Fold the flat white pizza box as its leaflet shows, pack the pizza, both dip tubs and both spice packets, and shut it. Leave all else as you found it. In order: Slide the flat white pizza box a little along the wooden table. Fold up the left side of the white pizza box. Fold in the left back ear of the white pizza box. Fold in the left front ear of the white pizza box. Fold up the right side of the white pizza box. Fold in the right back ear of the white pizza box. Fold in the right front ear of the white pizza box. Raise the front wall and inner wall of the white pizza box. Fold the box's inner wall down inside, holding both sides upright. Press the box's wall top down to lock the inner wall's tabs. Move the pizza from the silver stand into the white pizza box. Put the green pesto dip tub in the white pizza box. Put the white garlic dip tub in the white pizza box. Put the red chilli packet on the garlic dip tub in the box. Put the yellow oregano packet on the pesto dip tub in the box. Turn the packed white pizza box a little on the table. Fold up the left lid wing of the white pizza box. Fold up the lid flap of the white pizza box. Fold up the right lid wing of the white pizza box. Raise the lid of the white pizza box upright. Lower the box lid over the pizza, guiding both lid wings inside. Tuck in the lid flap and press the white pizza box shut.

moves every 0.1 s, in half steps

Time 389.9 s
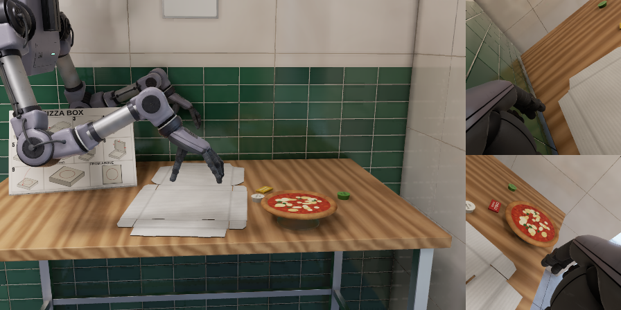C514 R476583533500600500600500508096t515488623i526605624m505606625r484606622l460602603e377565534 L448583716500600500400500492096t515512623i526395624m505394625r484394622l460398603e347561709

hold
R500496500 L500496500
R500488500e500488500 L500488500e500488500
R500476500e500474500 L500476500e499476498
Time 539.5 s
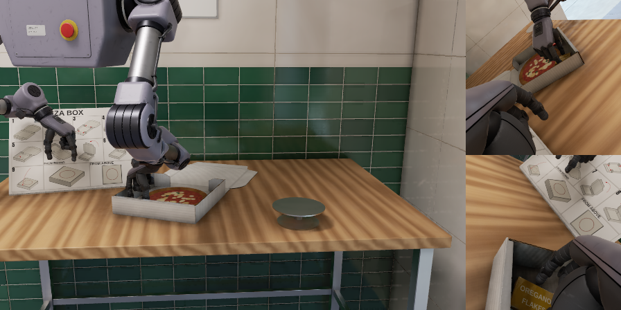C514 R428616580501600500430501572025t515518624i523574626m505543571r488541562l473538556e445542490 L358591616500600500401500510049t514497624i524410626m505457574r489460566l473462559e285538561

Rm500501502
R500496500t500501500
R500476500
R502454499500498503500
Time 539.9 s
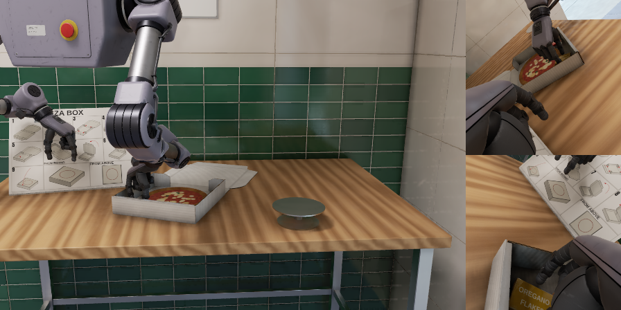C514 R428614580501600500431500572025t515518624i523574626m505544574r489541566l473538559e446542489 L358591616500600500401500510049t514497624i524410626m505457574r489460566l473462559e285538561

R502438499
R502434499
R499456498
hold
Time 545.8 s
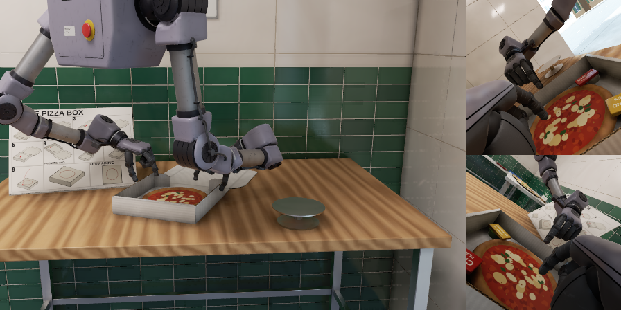C514 R481607595468594510410466528049t515503625i524590626m505544575r489540566l473538560e477563523 L428607611533594489410534527049t514497624i524410626m505457574r489460566l473462559e334544580

R472520509 L525520494
R477506506 L520506493
R486498505t500502500 L514498495t501497500
R494496502t500506501 L506496498t501493501
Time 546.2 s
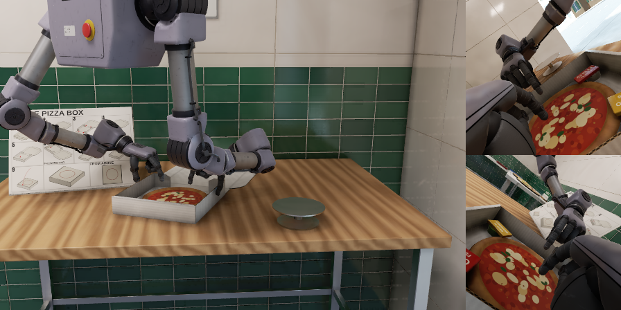C514 R477609597468594510410467528055t515496624i524590626m505544575r489540566l473538560e473563524 L432609610532594490410534528055t514504624i524410626m505457574r489460566l473462559e339547578

R493492497t500509501 L502492499500502497500t502491501
R493490490501504502500t500510501 L502488496500504497500t502490501
R490490475501512502500t501512501 L500490493500510500500t501488501
R484492460501518502500t501514501 L499492488500518500500t501487501
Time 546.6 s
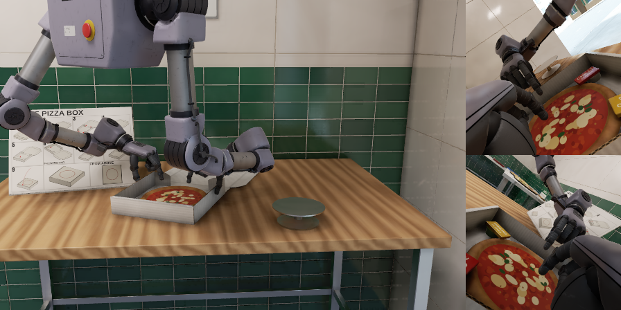C514 R476608595468594511411466530056t514496624i524590626m505544575r489540566l473538560e471563519 L432608610532594489411534530055t515503624i524410626m505457574r489460566l473462559e338547579

R478496447500522503500t501514501 L500494483499524498500t501487501
R474498442500526503500t501515501 L501496480499526498500t501486501
R471498437501530502500t502516501 L502498479499528498500t500484501
R469498439501528502500t502518501 L501498477500528500500t500483501
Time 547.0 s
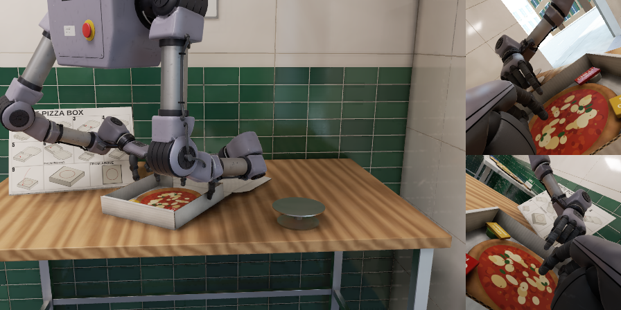C514 R471607582471594517419466548055t514497624i524590626m505544575r489540566l473538560e464561501 L431607605529594483419534548054t516503624i524410626m505457574r489460566l473462559e341549581

R469498439501528502500t502519501 L503496476500530500500t500482501
R469496441501528502500t502520500 L503496476499530498500t501481500
R468496444501528502500t502520500 L504498475499528498500t501480500
R469498449501526502500t501521500 L504498475497524500500t501480500
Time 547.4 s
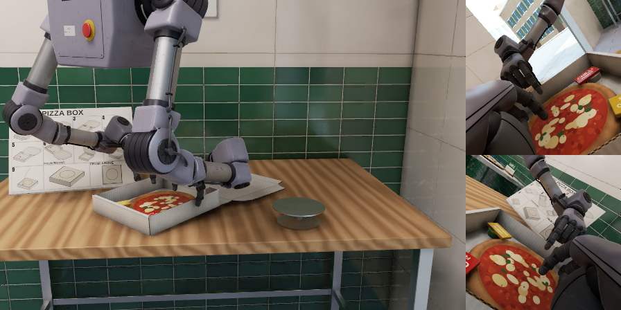C514 R465607569475594522431467564053t515498624i524590626m505544575r489540566l473538560e456553481 L431607600525594478431534564053t515502624i524410626m505457574r489460566l473462559e346552582

R475498461501520502500t501521500 L504498478497518500500t501479500
R482498478503514500500t501522500 L506498484499512498500t501479500
R491502494 L504502492499508498500t501478500
R496506501t501523500 L503508498
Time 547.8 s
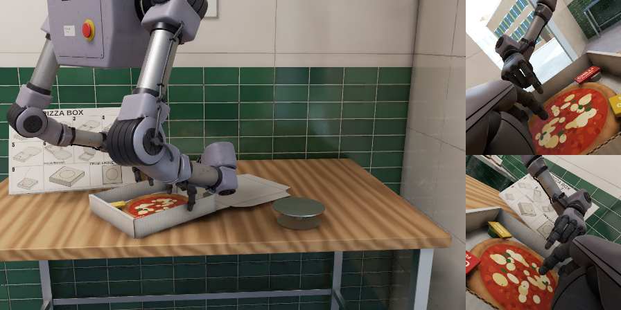C514 R462608562478594525437467571052t515499624i524590626m505544575r489540566l473538560e451547472 L431608597523594475438534571052t514501624i524410626m505457574r489460566l473462559e349554581

R498508504 L503510498t502477500
R496506505t502524500 L502506496t502477500
L504502495t502476500
hold
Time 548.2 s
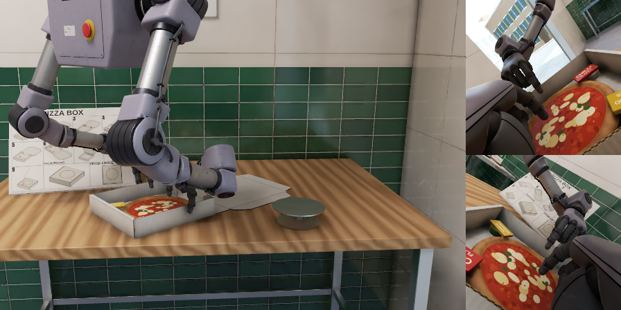C514 R462609562478594525437467571052t514500624i524590626m505544575r489540566l473538560e451547472 L431609597522594475438534571051t514500624i524410626m505457574r489460566l473462559e349554581

Rt503525499 Lt502475500
Lt503475500
R498500504t503526499 L502500496
R505498497 L495500503t503474500
R512496489t503526499 L489498512
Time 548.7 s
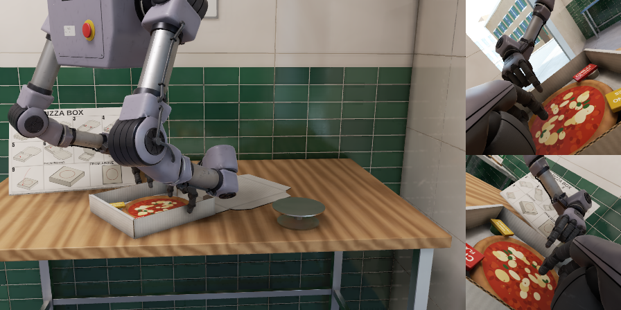C514 R463609561478594525437467571045t516507624i524590626m505544575r489540566l473538560e452547471 L430609599522594475438534571045t515494625i524410626m505457574r489460566l473462559e349554582

R515484487 L489484515t502477499
R515466487501502502500t501517499 L489468515t501483498
R510446490t500511500 L491448511t501489499
R507436495t499496500i500499499 L494436509t500503500i500502498
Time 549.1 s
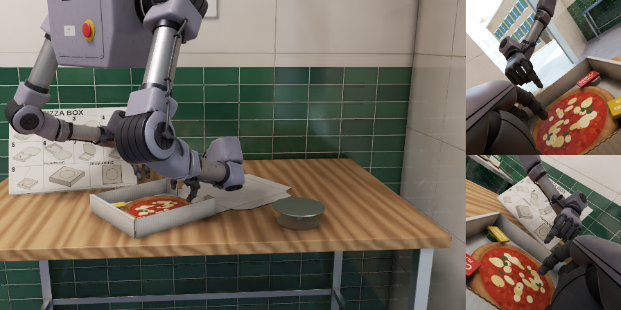C514 R466601558478594526438466571028t517524624i524590626m505544575r489540566l473538560e457544465 L428601602523594474438534571028t517477624i524410625m505457574r489460566l473462559e344552586

R510458508497500500500t499483500i500495494 L504458512500500503500t499516500i500505493
R518486522496502498500t499482500i500495493 L514486520499502506500t498518500i500505493
R530502543494506495500t499488500i500496493 L530502533500504507500i500504493
R541506559487508492500i500496493 L542506546500506510500t499506500i500504493
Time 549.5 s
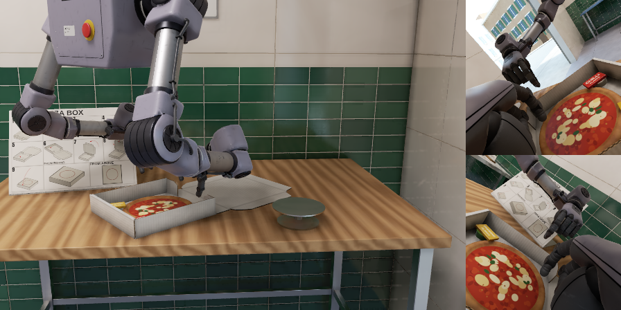C514 R471598564481596522439471574044t515505624i524583618m505544575r489540566l473538560e461546468 L432598607518595474438532572043t515495624i524417617m505457574r489460566l473462559e348554591

R550508572483510490500t500499500i500498498 L550506558501506512500t500497500i500504500
R556508580485510489500t500513499i499492500m500500498r500500499l500500499 L555506564500506514500t501480497i499513499m500500498r500500498l500500498
R555508579485510489500t500501498i500499498m500500499r500501500l500499500 L554506563500506514500t500498496i500501498m500500501r500500501l500501500
R557510578482510488500t500502493i500499496r500500501l500499500 L555508561500506514500t500501492m500500501r500500501l500500501
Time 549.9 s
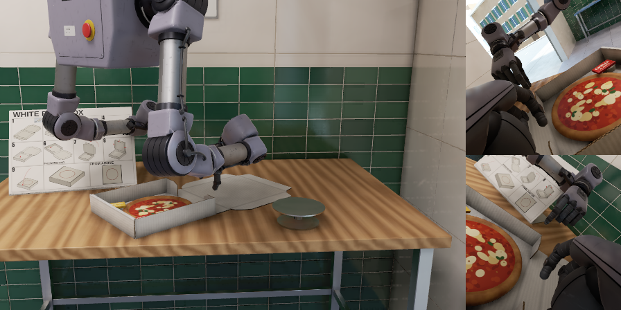C514 R483601580491599511444486581036t515510623i524578614m505544573r489540566l473537559e466556486 L443600620507596473439526575031t515486621i523425614m505457574r489460566l473463559e366560602

R557510582482512488500t500499492m500500501r500500501l500500501 L556508563500506514500t500506493m500500501l500500501
R556508580482512488500t500502493l500501500 L555506564502506513500t500500493i500498499
R554508577484510487500t500503493 L552508561502506513500t500495496i500503499
R554510577485510489500t500509500i499492498m500500499r500500498l500500499 L552508561502506513500t500486499i499513496m500500497r500500498l500500498
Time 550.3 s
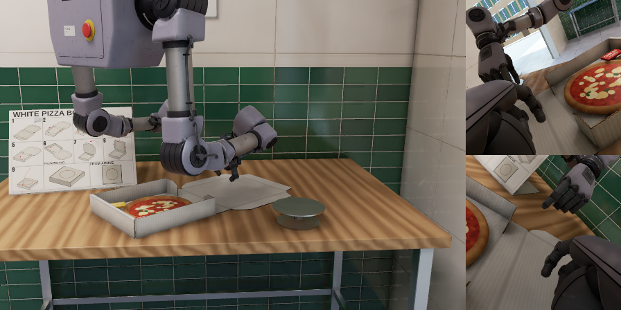C514 R496603598500600498450502587034t515512613i524579612m505544574r489540567l473538560e471562509 L455602634496596473440519578031t515486613i524423612m505457574r489460566l473463559e385560615

R552508574486510490500t501518498i499483495m500500497r500500497l500500497 L550506558501506512500t500500498i500499500m500500499r500500499l500499500
R546506566486508490500t500500499i500501500m500500501r500499500l500499500 L546504551501504512500t500503497m500500501r500500501l500500501
R533506548490506492500t500494496i501509502m500500501r500500501l500500501 L534504538501502509500r500500501l500500501
R521504529494504495500 L520504522501502504500t500502499m500500501
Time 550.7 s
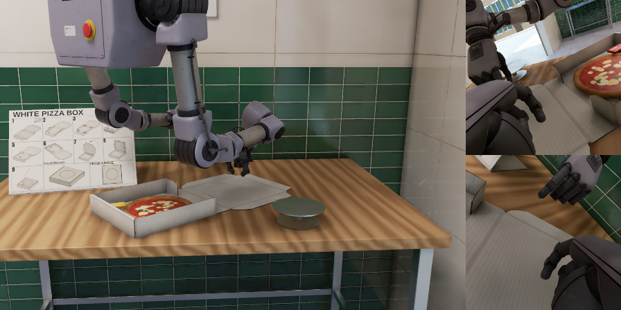C514 R505604610505599488456513589030t516516612i524577612m505544574r489540566l473537559e477562526 L463603644488596473441515580032t515486611i524421612m505457574r489460566l473462560e400555625

R508502511t500496499 L509502509501502502500
hold
hold
hold
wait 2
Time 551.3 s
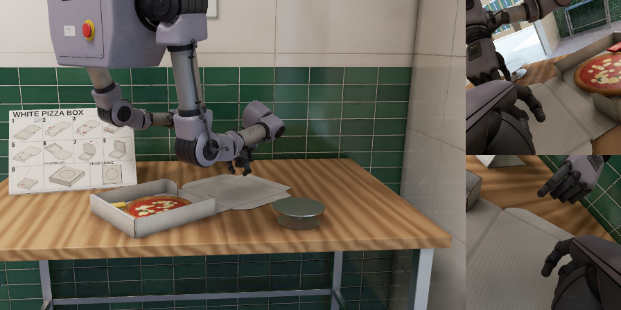C514 R506604611506599488456514589033t516513611i524580612m505544574r489540566l473538560e477562529 L464603645487596474442514580033t515486611i524421612m505457574r489460566l473462560e402554627

R498500501
hold
hold
hold
R500518500 L500524500
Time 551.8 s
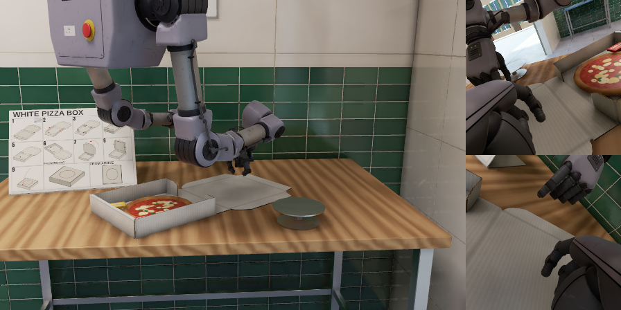C514 R505605611506599488456514589033t516513611i524580612m505544574r489540566l473538560e477562529 L464603645487596474442514580033t515486611i524421612m505457574r489460566l473462560e402554627

R500540500 L500550500
R502562499499502498500 L500570500
R504572499 L502576499
R499570498 L502562499
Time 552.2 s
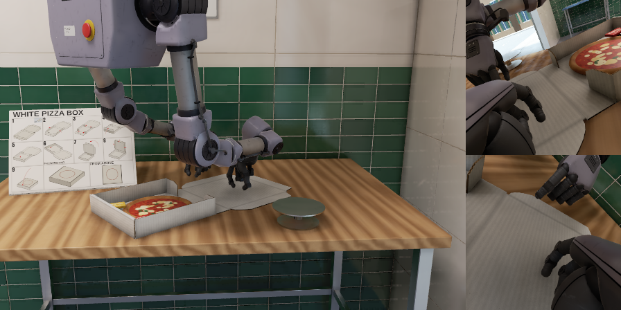C514 R506619611506599487457515589033t516513611i524580612m505544574r489540566l473538560e477562529 L464618645487595473442514580033t515486611i524421612m505457574r489460566l473462560e404553628

R497560495 L502542499
R494542495 L500524500
R493534490 L502514499
R495530486i500504505 L511508488
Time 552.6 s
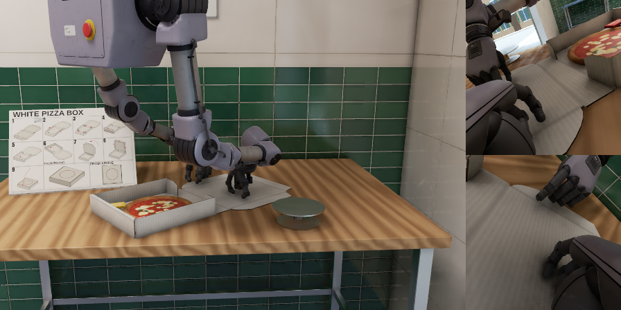C514 R505624612505599490457512589030t516513611i523574607m505544574r489540566l473538560e476562528 L465623645487596474442514580033t517486610i524421612m505457574r489460566l473462560e406552630

Ri501507507 L517504476
Ri501509508 L511490478
Ri501511508 L501482487t498499501
Ri501513509 L493498500t498497499
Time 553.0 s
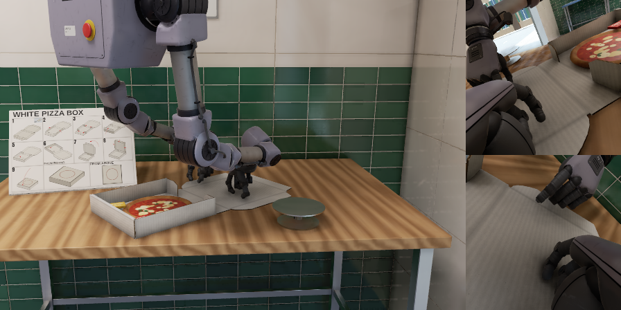C514 R505624612505599491457511590030t516513611i523574608m505544574r489540566l473538560e477562528 L466621643487596474442513580036t515490612i524421612m505457574r489460566l473462560e407553627

Ri501514509 L485518510
R495528486i501515509 L492514503t500497499
R492530489i501515508 L505506487
R490530490 L511504478t499502501
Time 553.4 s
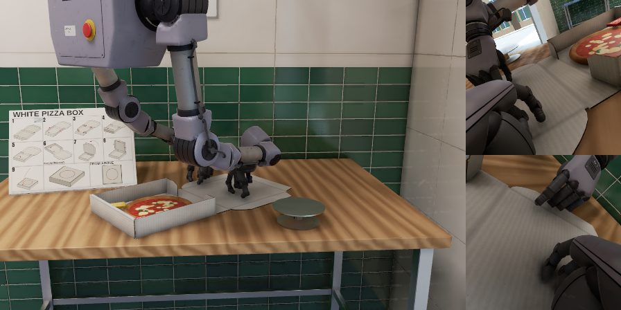C514 R505623612505599491457510590030t516513611i523572609m505544574r489540566l473538560e476562528 L466623644487596475442513580032t516486610i524421612m505457574r489460566l473462560e407552629

R490530490i502518508 L510504476
R489530491i502521508 L512506475
R489530491i502524507 L510506473
Ri503527507 Lt496495500
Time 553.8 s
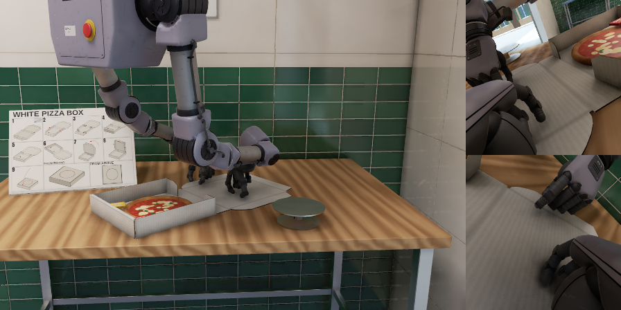C514 R504624614505599490457511589026t516514611i523567608m505544574r489540566l473538560e476562529 L467622643486596476441512580039t518492612i524421612m505457574r489460566l473462560e408553627

Ri503530507 Lt495493499
Ri503532506 Lt495491499
Ri503534506 Lt495490498
R491528487i503536505 Lt494489497
Ri504537504 Lt494488497
R489534488i504538504 L506504477t494487497
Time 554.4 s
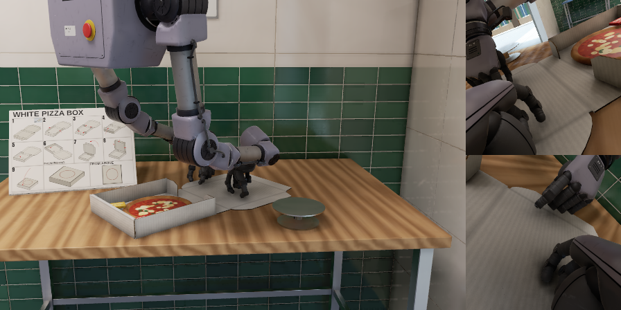C514 R504624613505599490456511589029t516514611i523572608m505544574r489540566l473538560e476562529 L467622643486596476441511580037t517491612i524421612m505457574r489460566l473462560e408553627

R491538487i503536503 L510500476t494487496
L510496476t495486496
Ri503534504 L511494478t495486495
L511494478t496485495
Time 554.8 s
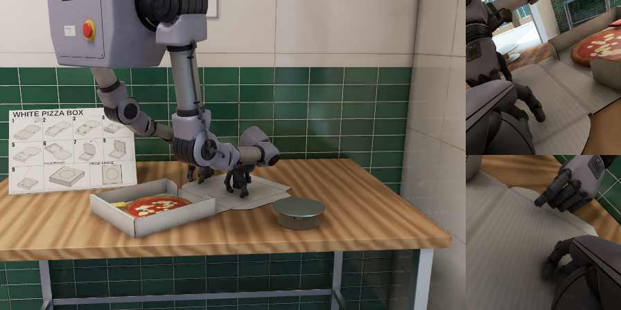C514 R504624614505599491456510589031t516513611i524575607m505544574r489540566l473538560e476562529 L467622642486596476441512580038t514492613i524421612m505457574r489460566l473462560e407553627

L514492478t497485494
L514492478
Ri503531505 L514492478t498485493
L514492478
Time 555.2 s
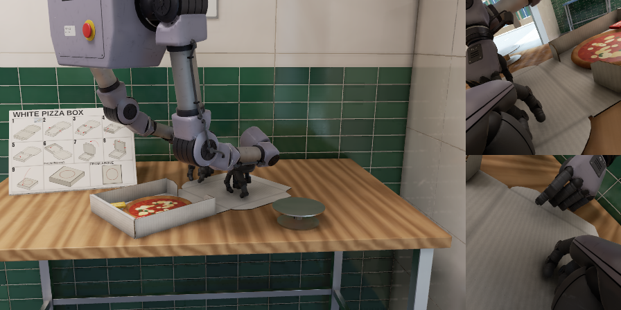C514 R504624614505599491456510589031t516513610i524575607m505544574r489540566l473538560e476562529 L467621642486596475441512580038t514492613i524421612m505457574r489460566l473462560e407553626

Ri503530505 L514492478t498484493
L514492478t498484492
L514492478
Ri503529506 L516492477
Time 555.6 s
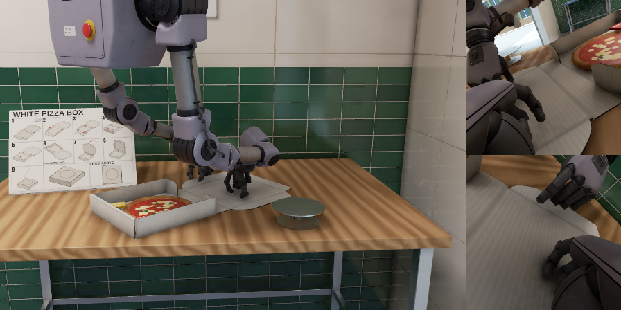C514 R504624614505599491456510589031t516513610i524575607m505544574r489540566l473538560e476562529 L467620642486596475441512580038t514491613i524421612m505457574r489460566l473462560e406554626

Rt500500502 L516492477t499485492
L516492474
Rt499500502 L518492473t499486492
Ri502528506 L518494473t498486492
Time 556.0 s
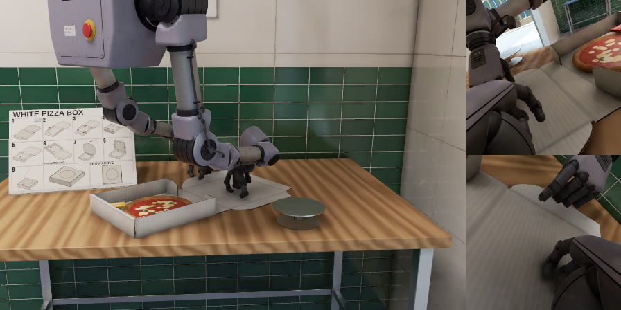C514 R504624614505599491456511589032t515513611i524575607m505544574r489540566l473538560e476562529 L467618642486596476441512580035t515488611i524421612m505457574r489460566l473462560e406554625

R494536485 L517496471
R495534482 L515498470
R498532480 L515500470
R500530478t499501501i502527506 L517500469t496493498
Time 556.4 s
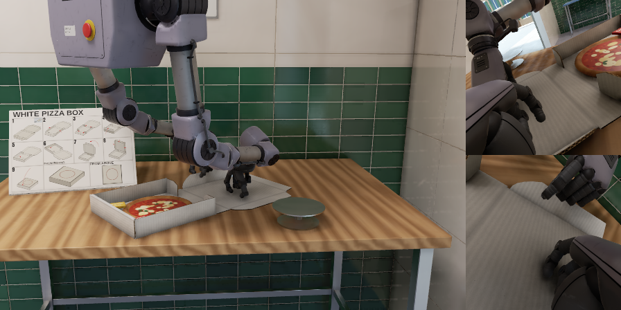C514 R504624613505599490456511589031t515514611i524577607m505544574r489540566l473538560e476562529 L469615641487596475441512580026t517480606i524421612m505457574r489460566l473462560e406554624

R500528478i502525506 L517500469t495496500
R500526478 L514496471t496500501
R497524482t500498501i501519507 L513488476496500498500t498500502
R499524484t500499500i501516507 L518490473491500494500t499499501
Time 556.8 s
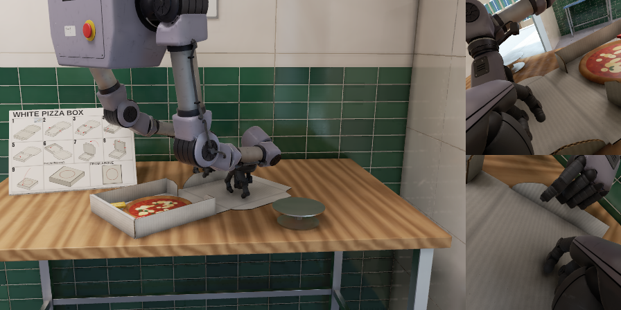C514 R505623612504599491457510589034t515514612i524584608m505544574r489540566l473538560e476562528 L471615637487596474441514580028t513482608i524421612m505457574r489460566l473462560e408555622

R499524484t501499499i501513507 L521494471487500492500t500499501
Ri501511507 L523504470t501498501
Ri501509506 L523512470
Ri500508506 L521522471t501496501
